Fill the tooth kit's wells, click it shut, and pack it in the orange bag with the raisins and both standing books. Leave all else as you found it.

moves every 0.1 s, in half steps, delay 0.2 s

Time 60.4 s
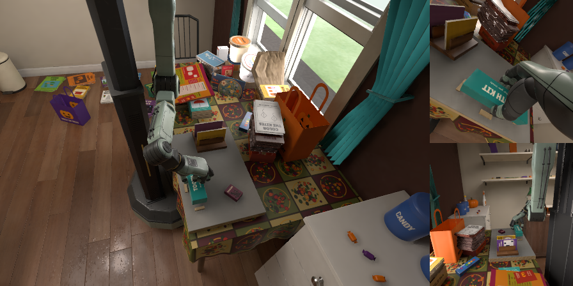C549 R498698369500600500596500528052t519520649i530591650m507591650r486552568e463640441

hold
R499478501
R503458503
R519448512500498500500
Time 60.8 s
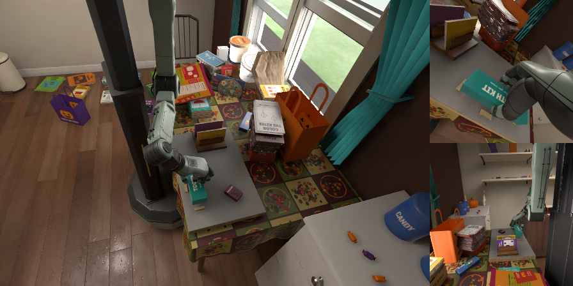C549 R498698369500600500596500528052t519520649i530591650m507591650r486552568e463640441

R538448525501498499500
R559444539502498496500
R573440550502498496500
R582436556502496496500
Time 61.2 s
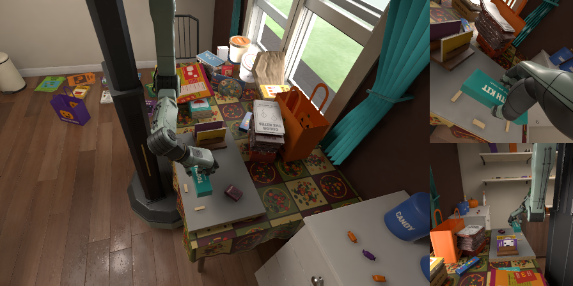C549 R503686373501600500596499529052t519520649i530591650m507591650r486552568e464640443

R584434559503496495500
R586432558
R586432558503498495500
R587434559503496495500
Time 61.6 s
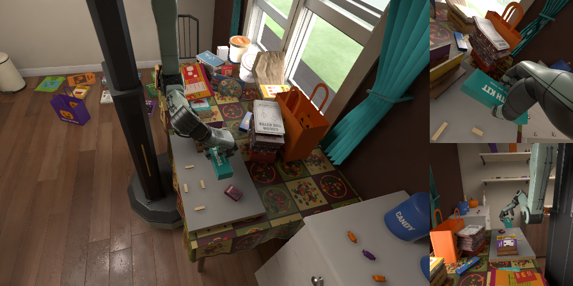C549 R524670387503600501595497531052t519520649i530591650m507591650r486552568e468641449

R587434559503496495500
R586432558502496493500
R586432558502496493500
R586432558503496495500
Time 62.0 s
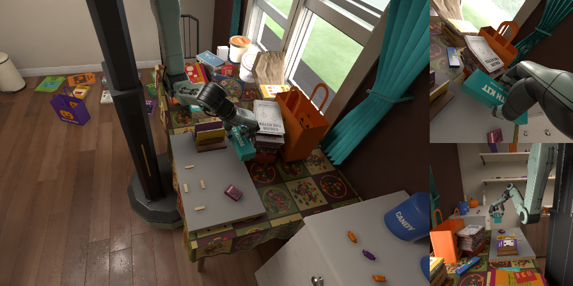C549 R543655400506600502594493534052t519520649i530591650m507591650r486552568e474641448

R587432556503498495500
R587432556503498495500
R589430558502496493500
R589430558502496493500
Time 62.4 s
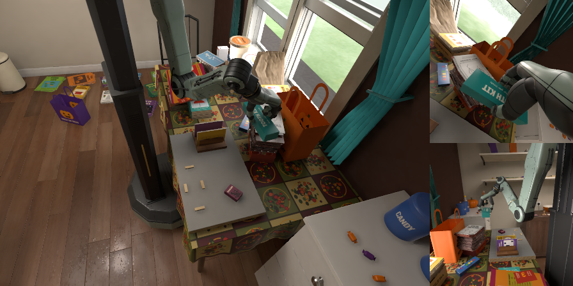C549 R560642411509600503593491535052t519520649i530591650m507591650r486552568e481639446

R586432558503498495500
R587434559503498495500
R590436559
R594446564500502497500
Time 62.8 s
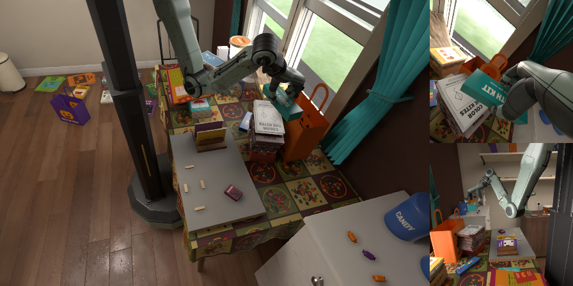C549 R579627424512599505592487537052t519520649i530591650m507591650r486552568e494634443

R598462568499506501500
R596480570498510507500
R591494566497512508500
R569502551495510507500
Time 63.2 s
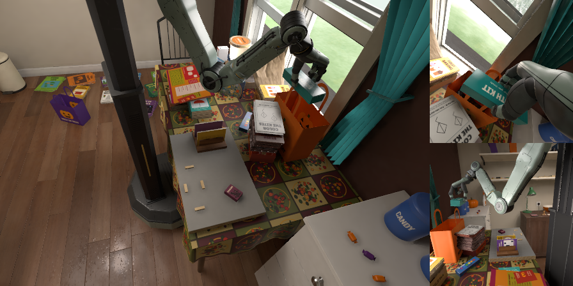C549 R600618439510599504593489535052t519520649i530591650m507591650r486552568e511627445

R543506534497508505500
R520504514
hold
hold
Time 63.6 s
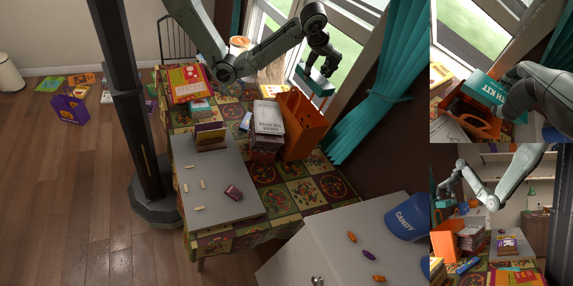C549 R612619449504600501596496529052t519520649i530591650m507591650r486552568e522621452

R500498500t503534492m500483495
hold
hold
hold
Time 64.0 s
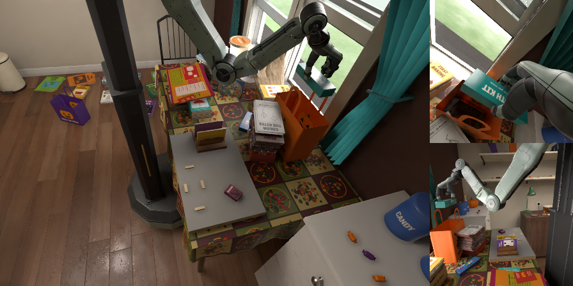C549 R613618449505600501596495529052t519520649i530591650m508591650r486552568e522621452

hold
R500520497498502504500
R503548497496502511500
R507580496494500521500
R510604494493500525500
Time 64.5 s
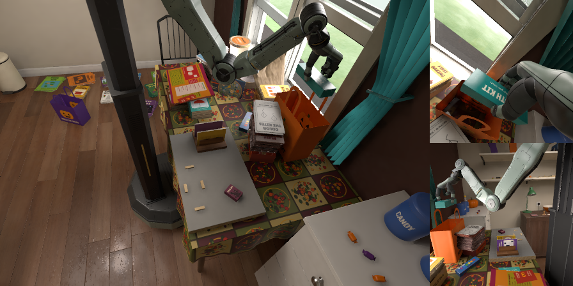C549 R613622448502600500596498528052t519520649i530591650m508591650r486552568e522622453

R509616492491502526500t503536491i499481496m500482495
R505618493491502526500
R502614496493500525500
R500610497491500524500
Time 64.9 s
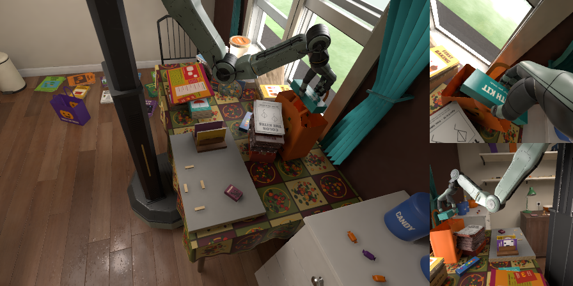C549 R614642447485599496595515528052t519520649i531591650m508591650r486552568e522622454

R499604499493500519500
R497602500495500515500
R497596500495500510500
R499590499496500504500
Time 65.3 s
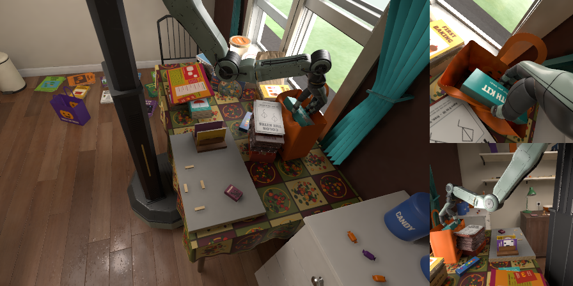C549 R613666446467594491590534526052t519520649i531590650m509591650r486552568e524620456

R500586500499500501500
R500584500499500501500
R500586500
R499584499499500499500
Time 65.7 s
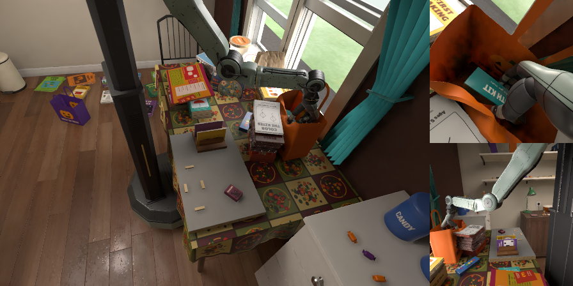C549 R613688446460591489587541525052t520520649i531591650m509591650r486552568e527618457

R500566500499500499500
R501552499
R501538499
R501524499
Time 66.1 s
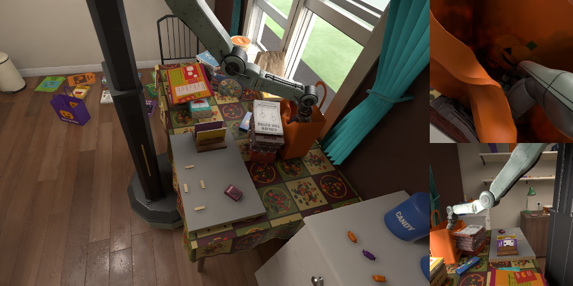C549 R612704446459590489587543525052t519520649i532590650m509591650r486552568e530615456

R500512500
hold
hold
hold
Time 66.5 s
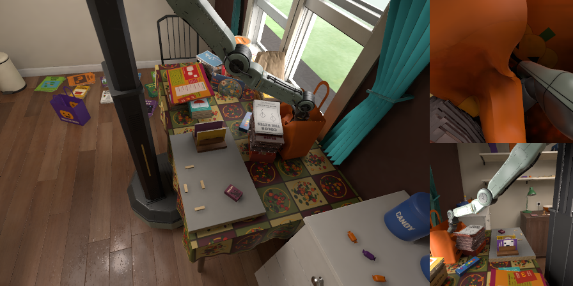C549 R613710446459591488587542525052t519520649i532590650m509591650r486552568e533612456

hold
hold
hold
R500500500i498482497
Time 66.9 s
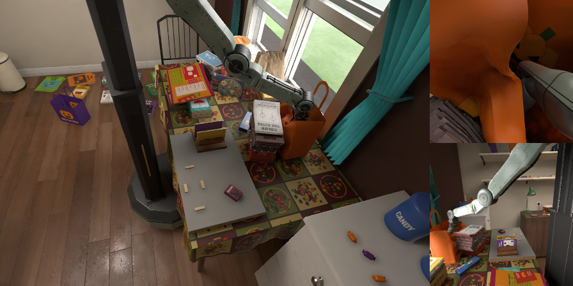C549 R613710446460591488587542525052t519520649i532590650m509591650r486552568e532613456

R501500501t502525495i498489498m499489497r500498503
Rt501506499i499500500m499500499r500499506
Rt500495500i499507500m500507500r500497510
Rt500493500i500508500m500507500r500499507
Rt500493500i500506500m500506500r500499505
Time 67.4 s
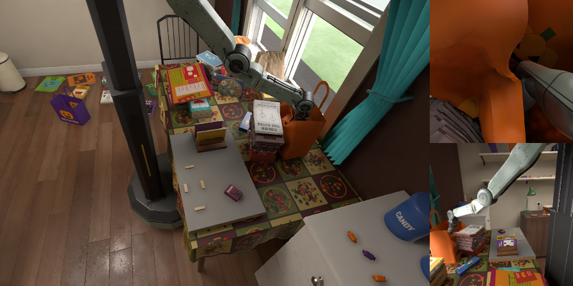C549 R613710446460591488587542525055t520520648i531593650m508593650r486551572e533613456

Rt500495500i500502500m500502500r500499503
hold
hold
hold
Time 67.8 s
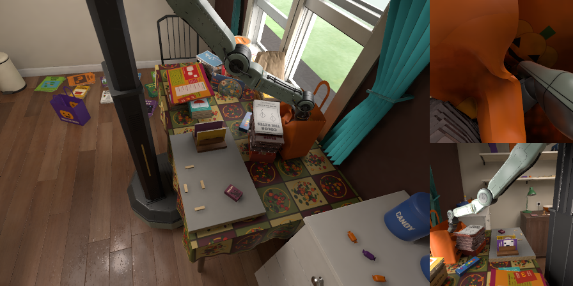C549 R613710446460591488587542525069t520511649i531599650m508599650r487548580e533613456

R503500500t500501500
hold
Rt500502500
hold
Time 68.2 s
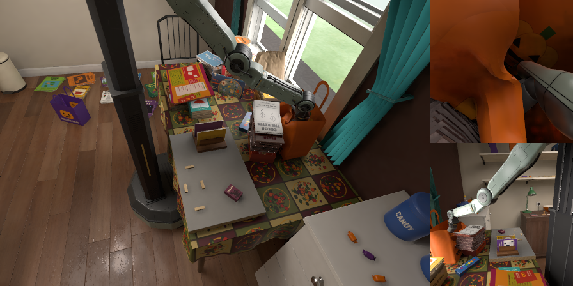C549 R613710446460591488587542525069t520512649i531599650m508599650r486548580e534612456

R501502501
hold
R501500501t499501500
R501498501
R501496501t499502500
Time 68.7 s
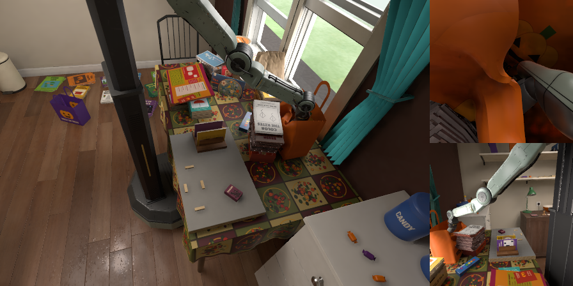C549 R613710446460591488587542525068t520513649i531599650m508599650r487548580e534611456

R500490500
R500486500t500502500i500498500m500498500
R500484500t500505500i500495500m500494500
R500482500t500508500i500492500m500491500
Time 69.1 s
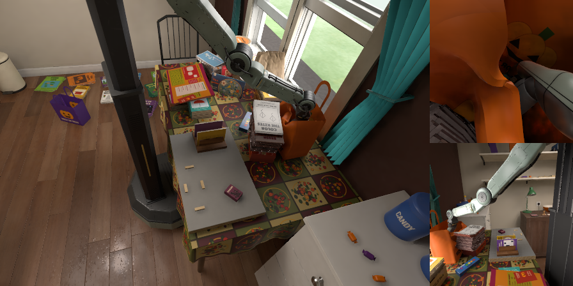C549 R614709446460591488587542525066t519514649i531599650m508599650r486548580e534612456

R500480500t500510500i500490500m500490500
R497480500t500504500i500495500m500495500
R497480500t500503500i500495500m500496500
R499482499t500503500
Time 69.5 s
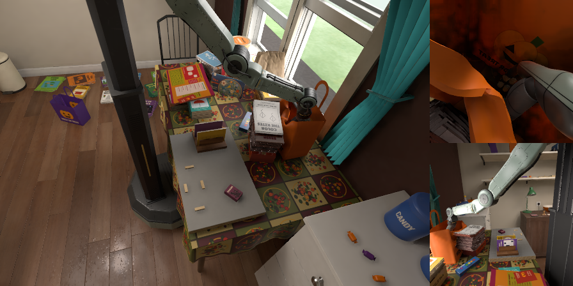C549 R614705446460591488587542525050t519522649i531591650m508590650r486548580e531614456

R499490499t501506499i500496499m500496499r500500499
Rt502518496i499490498m500490497r500500497
Rt502523494i499487497m499488496r500500496
Rt501513497i499492499m500493498r500500496
